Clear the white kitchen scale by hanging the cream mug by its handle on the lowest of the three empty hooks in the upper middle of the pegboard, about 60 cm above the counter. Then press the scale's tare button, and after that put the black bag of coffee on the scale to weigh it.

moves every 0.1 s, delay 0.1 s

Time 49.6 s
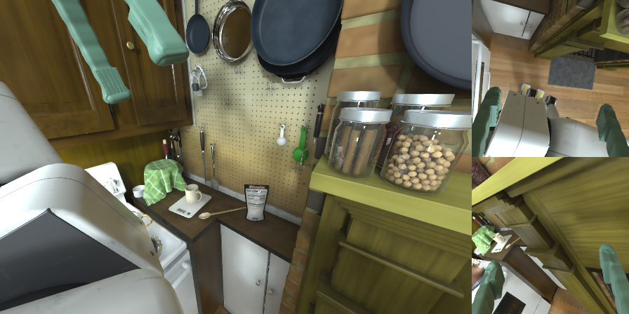C522 R618560221488531594593537500124e600587100 L476500302535594506577475442124e395479315

hold
L500500500499500500500
L500500500496499501500e502503508
L500500499492498503500
L500500499488498504500
L500500498484497504500
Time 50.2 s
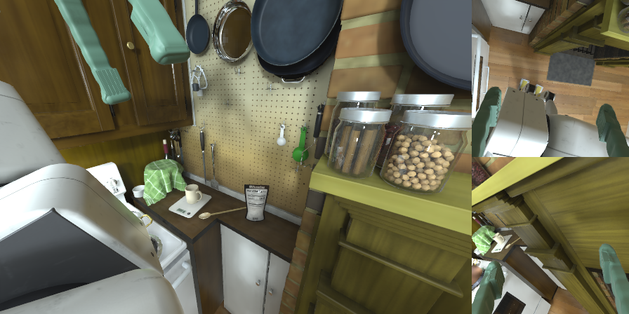C522 R618560221488531594593537500124e600587100 L476500302533595501579474444124e395480318

L500500498481495503500
L501500498480494502500
L501500498480493501500
L502500498480492499500
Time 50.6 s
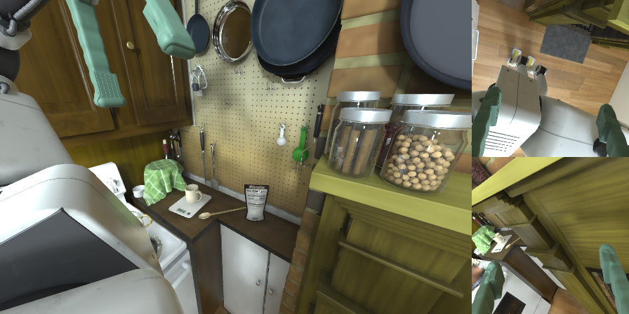C522 R618560221488531594593537500124e600587100 L477500301528593478584465458124e394486326

L503501499481492497500
L503502500485492496500e490504492
L502504502489493496500
L502504503492494497500
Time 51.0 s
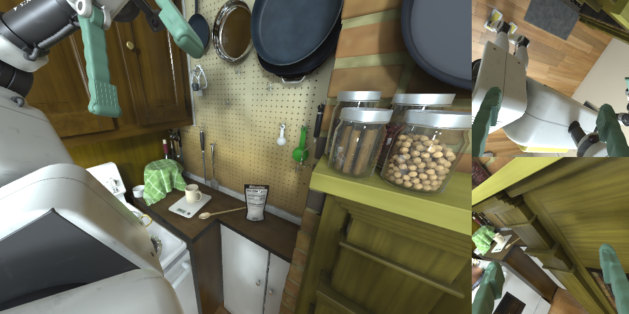C522 R618560221488531594593537500124e600587100 L478500301535584458586453479124e391491328

L502504503493495497500
L502506505494495496500e490484454
L502508509494494495500e491486451
L501509513494493495500e493489456
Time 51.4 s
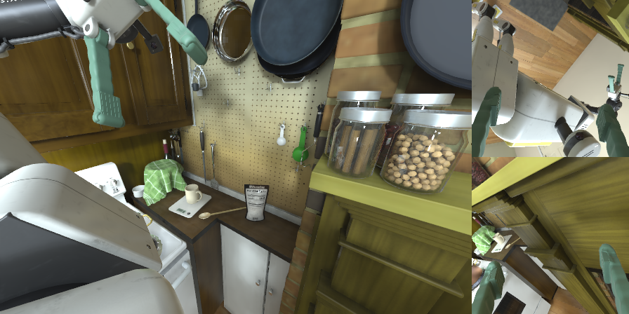C522 R618560221488531594593537500124e600587100 L478502302543576451584447492124e386485312

L501510515495492494500e491496464
L501512519496492494500e486507472
L501515523497492494500e481516479
L499516526498492493500e479518482
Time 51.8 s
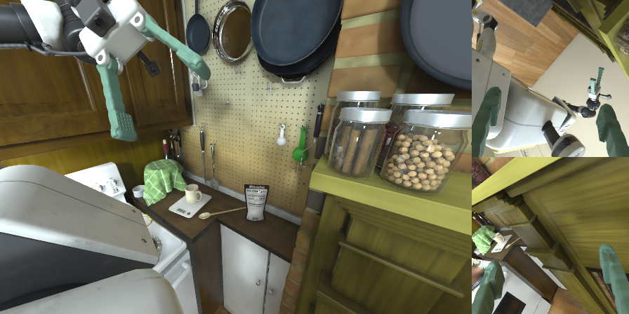C522 R618561221488531594593537500124e600587100 L479506309555567450579440506124e382484297

L498519528499491493500e482518483
L496521531501491494500e484517485
L495523534503491495500e487515487
L492525538505491495500e489513488
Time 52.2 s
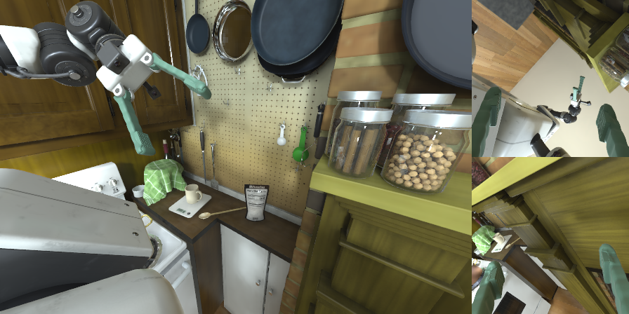C522 R618560221488531594593537500124e601587100 L479515321567559455572432517124e374493292

L489530541507492495500e492511490
L485532543509493496500e494508492
L483533543511493497500e497504494
L482533542513494498500e499501496
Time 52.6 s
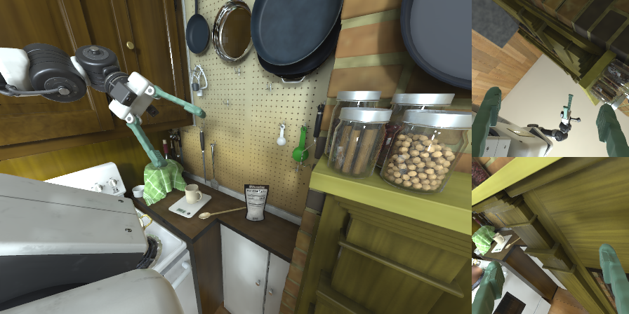C522 R618560221488531594593537500124e600587100 L474527338576556467563425518124e370498289

L482533542514495499500e500500500
L482534542515496500500e498504505
L482535542516497500500e495510510
L483535543516498501500e494514515
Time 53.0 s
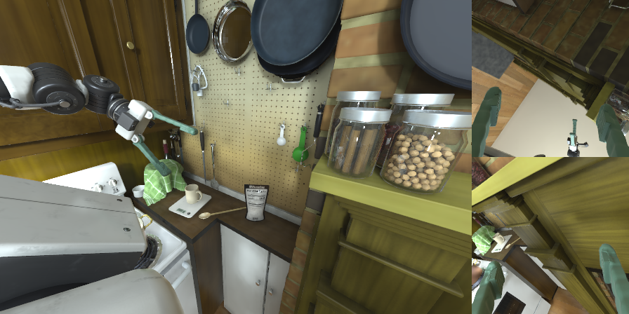C522 R618560221488531594593537500124e600587100 L466541356580558484559420508124e368501290

L483535543517499501500e493518519
L484534542517500502500e495517519
L485533542517501503500e499509518
L486533542517501503500e503502518
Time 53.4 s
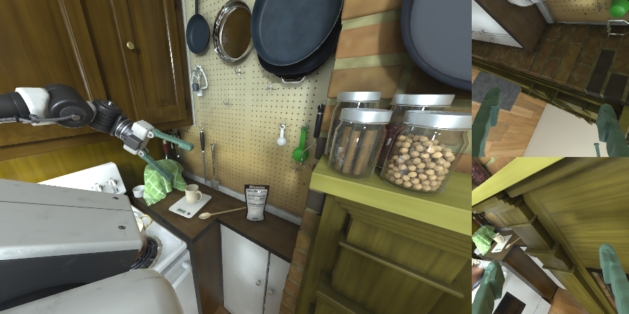C522 R618560221488531594593536500124e601587100 L459557374580559499559420489124e365509297

L486532542517502503500
L486532542517502503500
L485533542517502504500
L485533542517503504500
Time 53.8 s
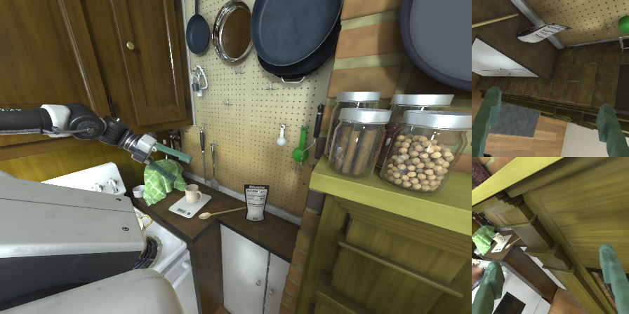C522 R618561221488531594593537500124e600587100 L452571391578561511561427469124e366510306

L484532543516503504500
L485533543516503505500
L485533543517504506500
L484534544517505507500
